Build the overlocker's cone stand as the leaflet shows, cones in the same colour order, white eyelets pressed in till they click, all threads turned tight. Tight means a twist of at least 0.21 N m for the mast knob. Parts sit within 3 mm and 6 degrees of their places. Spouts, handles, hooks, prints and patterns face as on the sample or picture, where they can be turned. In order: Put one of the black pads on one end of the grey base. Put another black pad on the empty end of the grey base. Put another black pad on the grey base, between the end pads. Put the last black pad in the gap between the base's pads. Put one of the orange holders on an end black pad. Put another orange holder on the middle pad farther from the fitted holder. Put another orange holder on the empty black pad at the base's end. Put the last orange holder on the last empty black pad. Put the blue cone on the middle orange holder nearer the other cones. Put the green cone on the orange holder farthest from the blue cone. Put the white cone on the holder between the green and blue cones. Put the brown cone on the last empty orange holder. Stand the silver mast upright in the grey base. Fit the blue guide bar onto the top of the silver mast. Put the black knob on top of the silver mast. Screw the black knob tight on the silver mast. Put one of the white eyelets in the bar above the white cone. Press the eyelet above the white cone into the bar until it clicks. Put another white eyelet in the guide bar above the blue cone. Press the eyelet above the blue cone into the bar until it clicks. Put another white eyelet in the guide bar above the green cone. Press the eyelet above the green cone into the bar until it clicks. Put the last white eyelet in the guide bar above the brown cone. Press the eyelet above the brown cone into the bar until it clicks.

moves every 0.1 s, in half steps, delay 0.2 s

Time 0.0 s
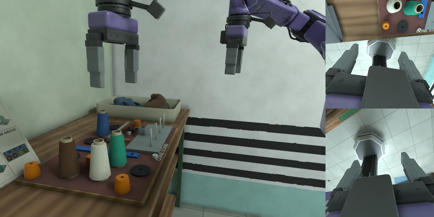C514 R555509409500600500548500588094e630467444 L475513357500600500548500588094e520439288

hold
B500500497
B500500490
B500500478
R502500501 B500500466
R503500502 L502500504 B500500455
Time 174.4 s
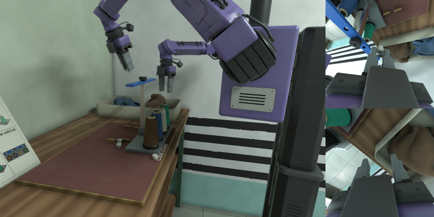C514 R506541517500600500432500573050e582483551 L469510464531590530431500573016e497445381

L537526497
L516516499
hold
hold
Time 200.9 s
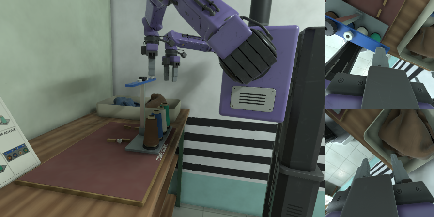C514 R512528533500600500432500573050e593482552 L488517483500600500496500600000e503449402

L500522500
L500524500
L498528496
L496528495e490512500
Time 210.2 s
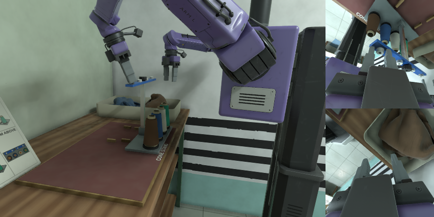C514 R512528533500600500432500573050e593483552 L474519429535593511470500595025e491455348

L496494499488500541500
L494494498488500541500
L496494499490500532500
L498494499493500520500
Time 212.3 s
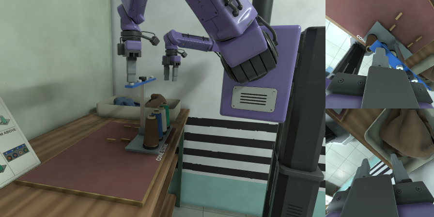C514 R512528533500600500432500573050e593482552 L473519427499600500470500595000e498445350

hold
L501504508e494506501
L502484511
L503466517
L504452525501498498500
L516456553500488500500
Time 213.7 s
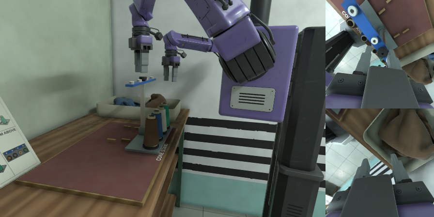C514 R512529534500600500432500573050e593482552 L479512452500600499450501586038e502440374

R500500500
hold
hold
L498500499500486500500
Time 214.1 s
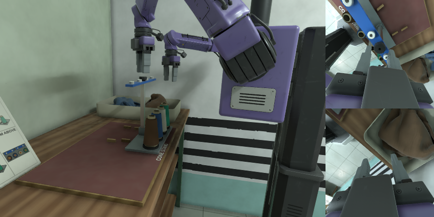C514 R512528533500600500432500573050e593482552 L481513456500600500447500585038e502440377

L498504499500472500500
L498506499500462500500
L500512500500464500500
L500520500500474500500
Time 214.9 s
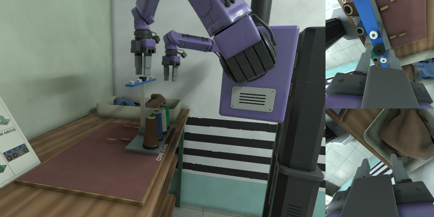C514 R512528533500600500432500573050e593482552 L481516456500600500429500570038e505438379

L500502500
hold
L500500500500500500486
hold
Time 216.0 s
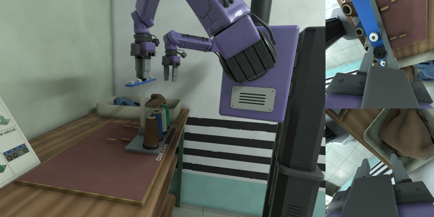C514 R512528533500600500432500573050e593482552 L481518456500600500429500570029e504439379

hold
hold
hold
L500500500500498500500
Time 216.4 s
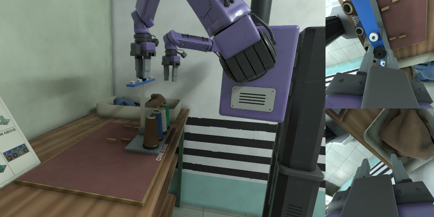C514 R512528533500600500432500573050e593482552 L481518456500600500426500568029e504438379

hold
L500500500500496500500
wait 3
L500500500500500500510
L500500500500500500509
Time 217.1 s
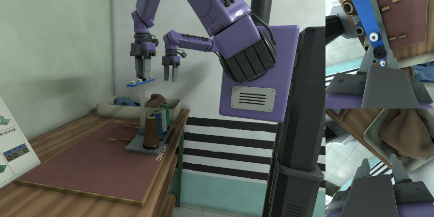C514 R512528533500600500432500573050e593482552 L481518456500600500425500567029e505438379

hold
hold
hold
hold
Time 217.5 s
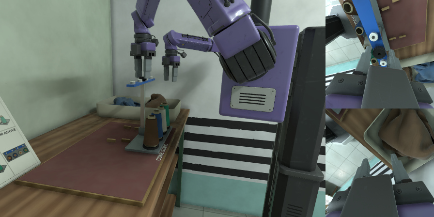C514 R512528533500600500432500573050e593482552 L481518456500600500425500567038e505438379

L500480493
L500462483
L499450446500502500500e513486440
L501456410500506500540e513486406
L499466377500510500540e513492379
L500478362500514500525e518498368
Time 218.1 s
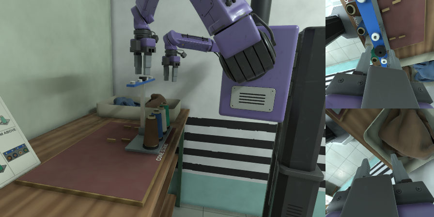C514 R512529534500600500432500573050e593482552 L481513453500600500426500567038e506437376

L501486358498514499500e520510365
L501490358498516499500e512530359
L502492359498516499500e501560351
L501492358498516499500e490590345
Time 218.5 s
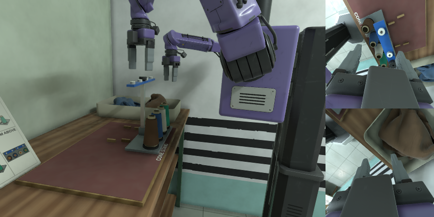C514 R512528533500600500432500573050e593482552 L480509432500600501430499571080e509436355

L499492360498514499500e488614351
L499492364498512499500e494626368
L498494386497510500500e499614398
L500496414e501592430
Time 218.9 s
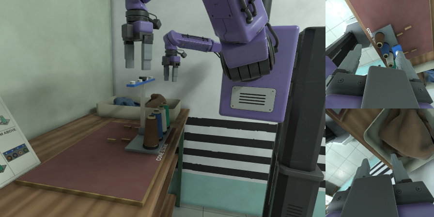C514 R512528533500600500432500573050e593482552 L480507409500600501436499577080e508449329

L499498450
hold
hold
hold
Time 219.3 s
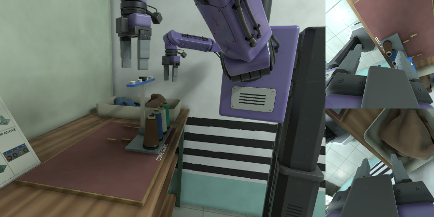C514 R512528533500600500432500573050e593482552 L480506393500600501440499580080e508466315

hold
hold
hold
hold
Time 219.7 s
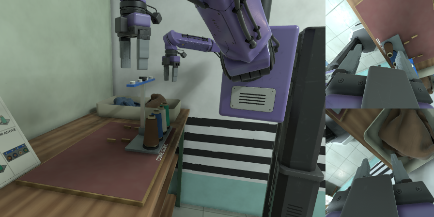C514 R512528533500600500432500573050e593482552 L480506392500600500440500580080e508466314

hold
hold
hold
hold
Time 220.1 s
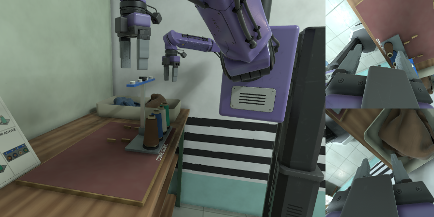C514 R512528533500600500432500573050e593482552 L480506392500600500440500580080e508466314

hold
hold
hold
hold
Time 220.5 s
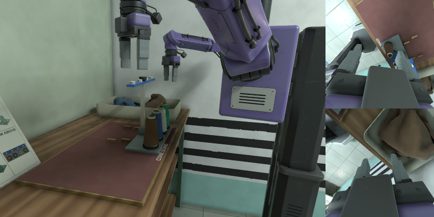C514 R512528533500600500432500573050e593482552 L480506392500600500440500580080e508466314

done
